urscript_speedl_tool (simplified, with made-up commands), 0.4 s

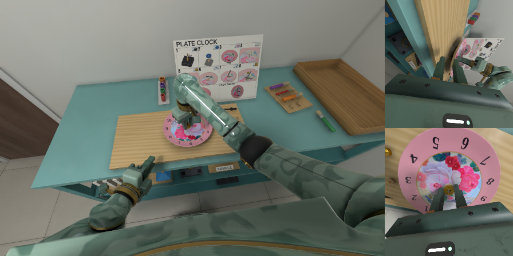R -19 518 370, 1 100 -1, -79 1 -61, 24. L -147 502 192, 25 44 86, 14 -90 42, 20. Base. Head -8 56. Camera 580, 0 83 56, 100 0 0

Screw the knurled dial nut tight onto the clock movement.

right: speedl(in_tool([-0.001, -0.002, 0.000, -0.01, 0.00, 1.95]), a=5)
right: rq_move(219)
left: speedl(in_tool([0.000, 0.000, 0.000, 0.00, 0.00, 0.00]), a=5)
left: rq_move(208)
set_base([0.000, 0.000, 0.000])
set_head([0.00, 0.00])
